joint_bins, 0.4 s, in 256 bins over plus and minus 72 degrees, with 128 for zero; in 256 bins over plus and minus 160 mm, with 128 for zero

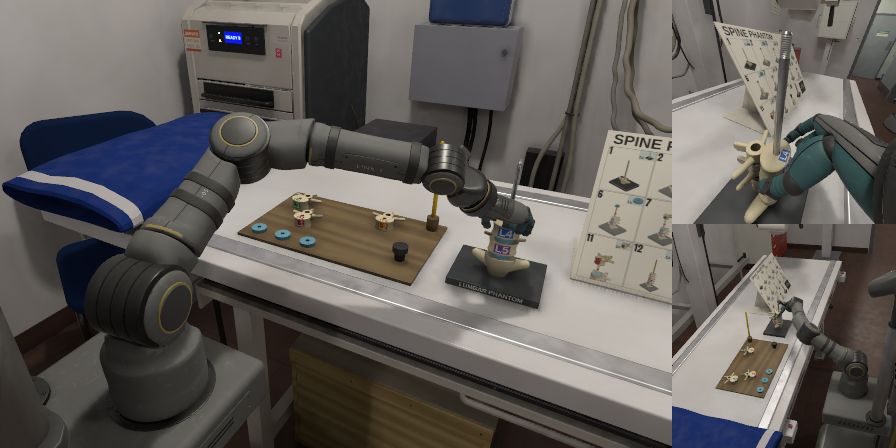R joints -8 57 -76 85 86 37 13, 551 -378 122, 62 5 -79, 7 -100 -1, 37, tips 12 6 104, 12 73 106, 6 38 53. Torso joints 404. Base. Camera -239 -436 515, 78 41 -47, 47 -88 1

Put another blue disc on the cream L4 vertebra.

128 127 128 130 128 128 126 139 128 127 128 129 129 128 128 128 133 128 128 128 128
